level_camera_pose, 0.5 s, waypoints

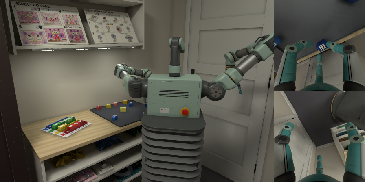R 624 347 1301, 0 100 0, -98 0 19, 142, tips 0 -82 147, 71 41 147, -71 41 147. L 83 512 1639, 0 100 -1, -63 0 78, 46, tips 0 31 146, 27 -15 147, -27 -15 147. Base. Camera 584, 0 25 97, 100 1 0
R656587575500600500402500519142t500500500i500500500m500500500 L521628660500600499437500578046t500500500i500500500m500500500 B500500500

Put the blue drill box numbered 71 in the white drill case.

L524630662500600500435500576046t500499500i500501500
